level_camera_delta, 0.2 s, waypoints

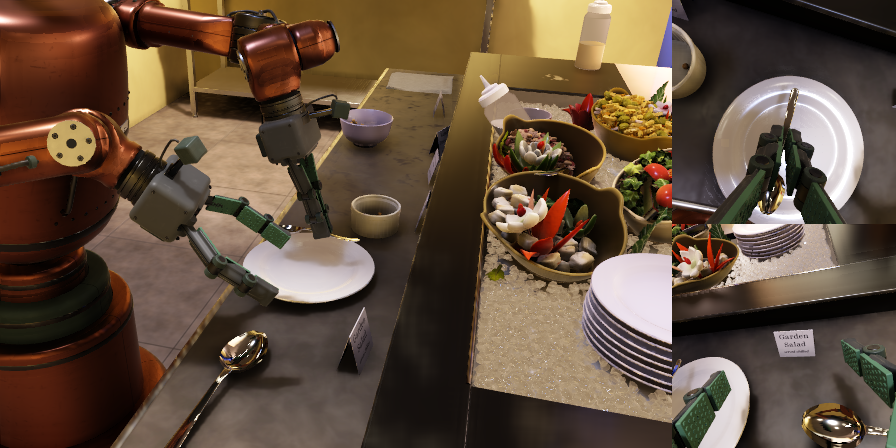R -65 427 694, 81 58 -4, -5 0 -100, 122. L -11 474 894, 31 95 -11, -25 -3 -97, 6. Camera 555, 1 47 88, 100 -3 0

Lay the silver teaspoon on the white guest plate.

R499499497500500500500 L488519485508501502494
